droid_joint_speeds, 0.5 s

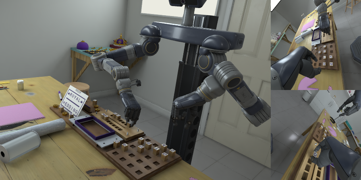R joints 29 68 -94 101 72 -52 -21, 406 48 51, 14 2 -99, 2 100 3, 7, tips 15 31 124, 16 61 126, 7 45 65, -10 42 58, -22 41 52. L joints 76 64 -58 96 94 -98 -46, 420 327 173, -1 0 -100, -48 88 0, 13, tips 15 -27 124, 15 -66 125, 6 -43 74, -10 -40 66, -22 -39 60. Torso joints 487. Base. Camera 1062 742 530, -66 -69 -32, -74 66 10

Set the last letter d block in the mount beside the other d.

[0.07, 0.12, 0.12, 0.13, 0.07, -0.12, 0.13, 0.87, 0.000, -0.007, 0.000, 0.000, 0.010, 0.000, 0.000, -0.003, 0.007, 0.000, -0.002, 0.007, 0.000, -0.003, 0.005, 0.16, -0.48, -0.47, 0.62, -1.41, 0.48, 1.73, 0.87, 0.000, 0.000, 0.000, 0.000, 0.000, 0.000, 0.000, 0.000, 0.000, 0.000, 0.000, 0.000, 0.000, 0.000, 0.000, 0.001, 0.000, 0.000, 0.000]
